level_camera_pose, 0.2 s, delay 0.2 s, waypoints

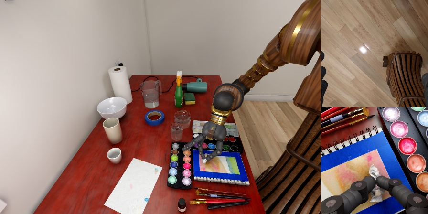R 153 547 403, -28 87 -41, -88 -6 47, 0, tips 0 -8 146, 23 91 138, 0 9 148, -23 91 138. L 541 269 -115, 0 100 0, -59 0 81, 126, tips 0 76 145, 23 -74 147, 0 -74 147, -23 -74 147. Camera 1338, -4 58 81, 100 6 0
R538637351472587459412494547000t500500500i500500500m500500500r500500500 L635567221500600500441500581126t500500500i500500500m500500500r500500500

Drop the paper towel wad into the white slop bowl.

R538628351472587459412494547001t500512495i500493503m500481491r500493503
